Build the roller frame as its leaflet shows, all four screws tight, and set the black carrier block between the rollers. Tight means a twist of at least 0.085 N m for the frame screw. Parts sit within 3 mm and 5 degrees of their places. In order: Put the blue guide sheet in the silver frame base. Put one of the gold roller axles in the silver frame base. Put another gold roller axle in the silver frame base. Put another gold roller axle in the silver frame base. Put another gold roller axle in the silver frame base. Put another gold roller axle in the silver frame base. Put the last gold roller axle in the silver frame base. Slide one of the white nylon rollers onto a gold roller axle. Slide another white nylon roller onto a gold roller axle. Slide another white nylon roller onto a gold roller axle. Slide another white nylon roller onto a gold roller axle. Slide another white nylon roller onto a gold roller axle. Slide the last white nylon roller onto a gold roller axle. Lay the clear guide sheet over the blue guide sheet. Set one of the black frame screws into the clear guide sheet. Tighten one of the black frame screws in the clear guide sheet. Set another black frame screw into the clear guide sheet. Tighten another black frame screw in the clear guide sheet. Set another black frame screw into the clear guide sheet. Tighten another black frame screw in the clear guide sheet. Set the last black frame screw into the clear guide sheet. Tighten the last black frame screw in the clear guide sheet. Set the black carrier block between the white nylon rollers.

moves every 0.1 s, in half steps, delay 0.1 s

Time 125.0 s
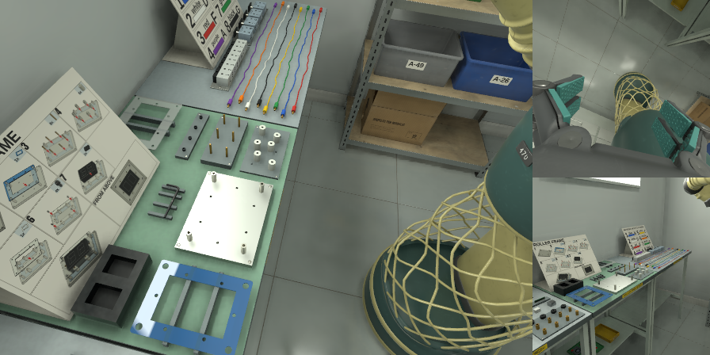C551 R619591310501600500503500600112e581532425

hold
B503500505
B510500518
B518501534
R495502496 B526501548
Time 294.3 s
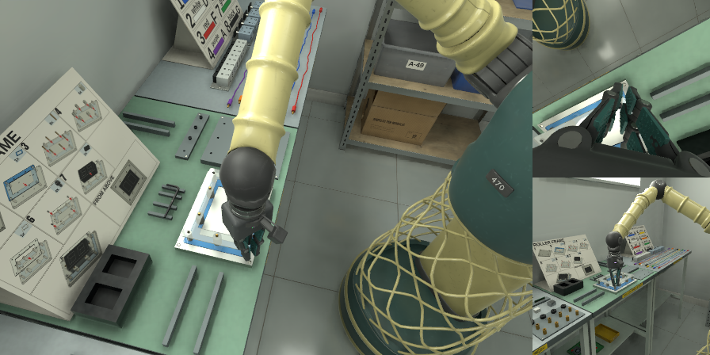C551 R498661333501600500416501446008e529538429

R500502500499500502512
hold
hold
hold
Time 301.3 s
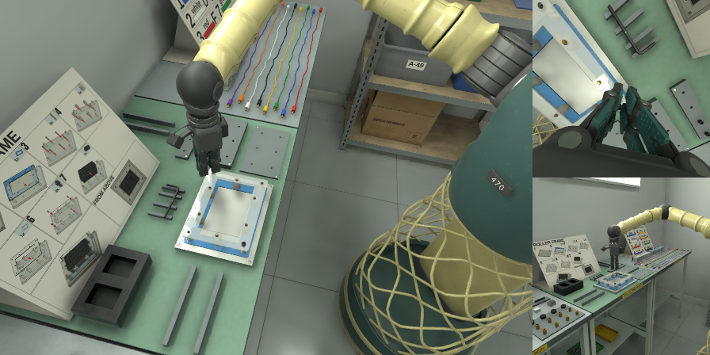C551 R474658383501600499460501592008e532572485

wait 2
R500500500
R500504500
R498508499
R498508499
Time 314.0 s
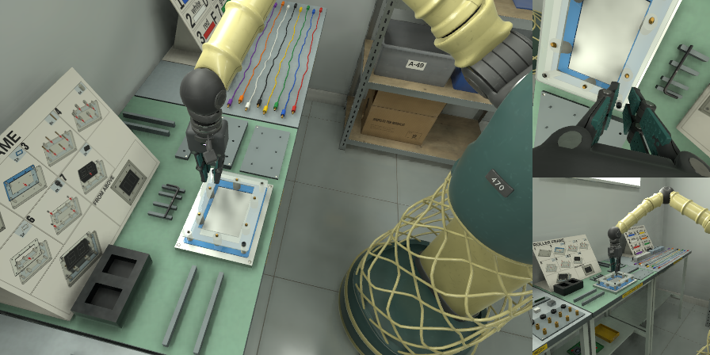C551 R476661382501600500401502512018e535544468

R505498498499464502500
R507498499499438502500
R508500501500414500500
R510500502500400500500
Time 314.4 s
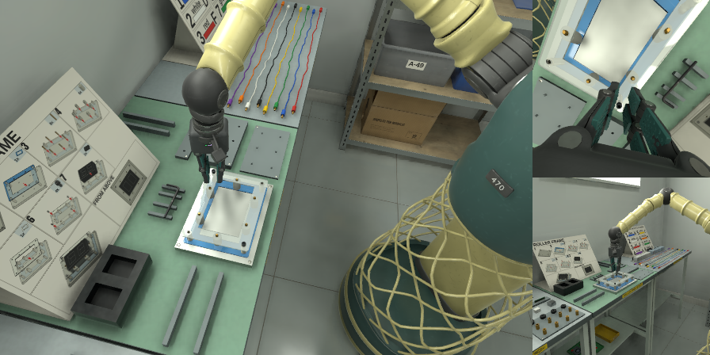C551 R477660382501600500403501478018e535547472

R508500506500396500500
R508498506500396500500
R508500508498398499500
R505500509498398499500
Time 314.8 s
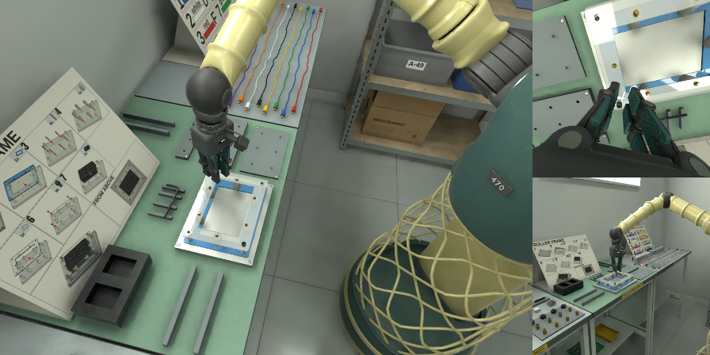C551 R478660383501600500448501415018e535553478

R502500510499398502500
R500500509499398502500
R499498508500400500500e499530522
R499500508500402500500
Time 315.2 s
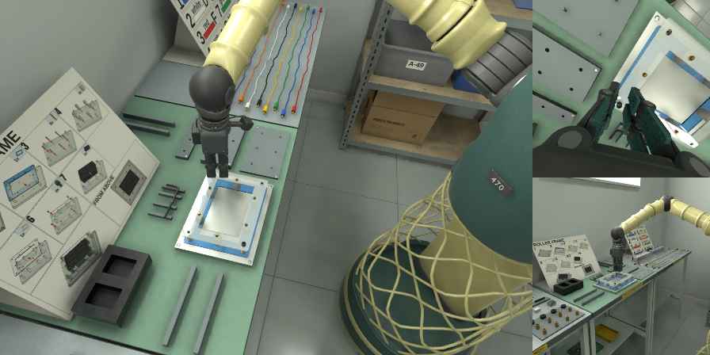C551 R479661386501600500524500403018e535559483

R496502509500402500500
R493500506500402500500
R494500504500404500500
R492498503500404500500
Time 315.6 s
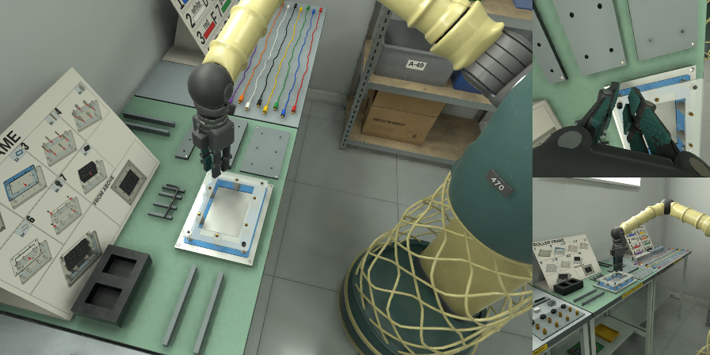C551 R478661387501600500584499445018e535564485

R490500502500402500500
R491500500498402499500
R492500499498404499500
R491498496500402500500
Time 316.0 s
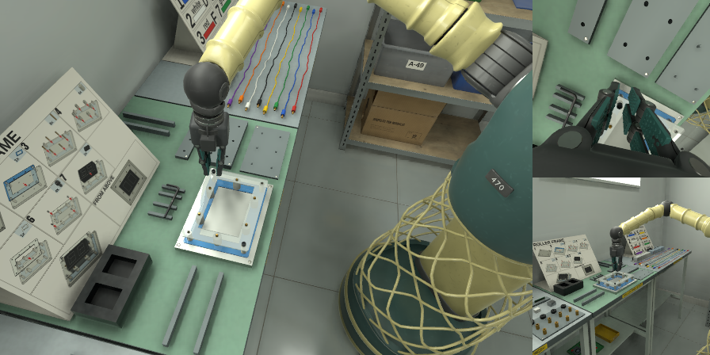C551 R476661388501600500600499508018e535566486

R492500494500402500500e494518499
R492500492500402500500e494518499
R495500491499400502500e493518497
R498500490499398502500
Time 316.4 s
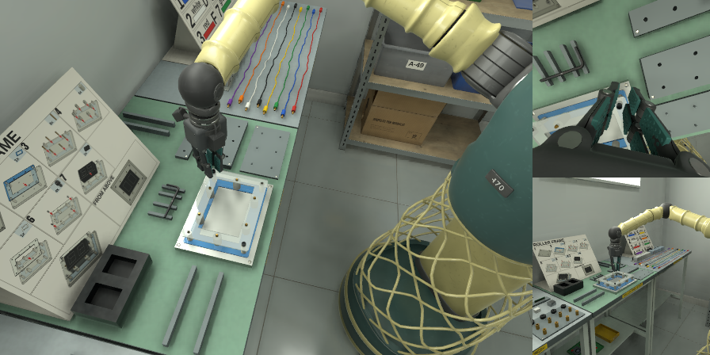C551 R474661387501600500560499580018e533571486

R498500488500398500500
R498500488500400500500
R500498489500412500500
R503498493500428500482
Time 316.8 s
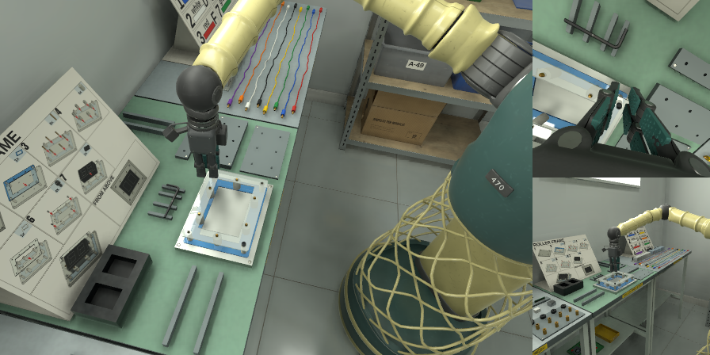C551 R473661384501600500488500599018e532573485

R502498494500454500500
R501500498500482500500
hold
R500500500
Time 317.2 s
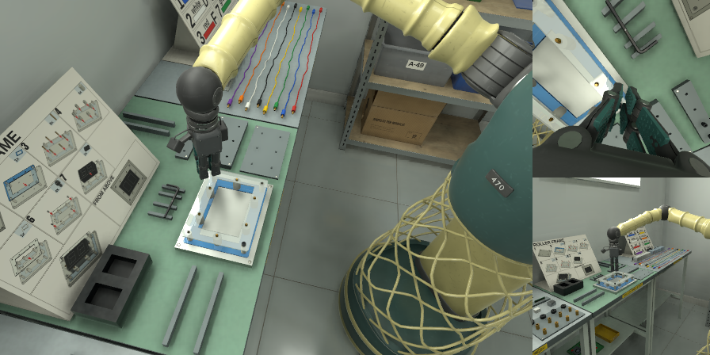C551 R473661384501600500460500592008e531573484

R499500502500520500500
R498500504500546500500
R499500506500572500500
R500500509502590501500
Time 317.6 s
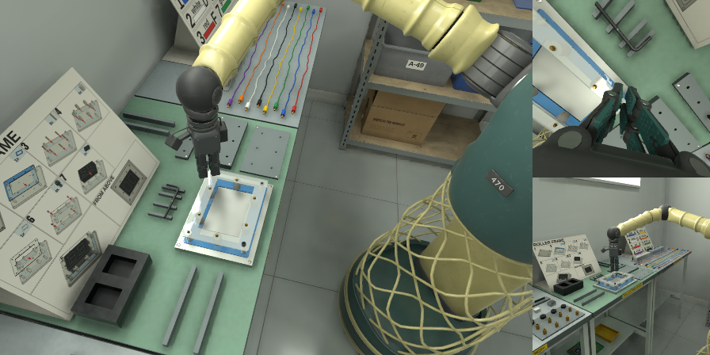C551 R473661384501600500483501599008e532572485

R502500510502598501500e506494507
R502500510502602501500
R505500509500602500500
R506500507500600500500
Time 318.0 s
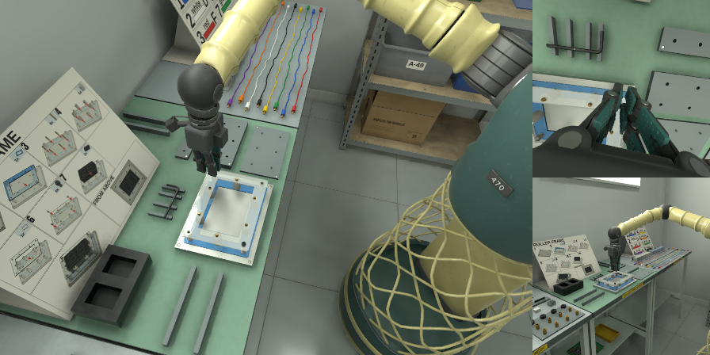C551 R474661386501600500556500583008e533570486

R508500506503598499500
R509500504503598499500
R510500502500598500500
R509500500500596500500
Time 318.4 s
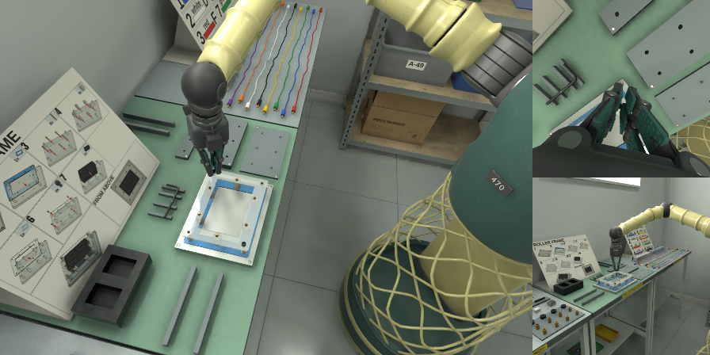C551 R475661388501600500595499531008e534568486

R510500498501596498500
R509500495501598498500e501488494
R509500495502598501500
R508500492500598500500
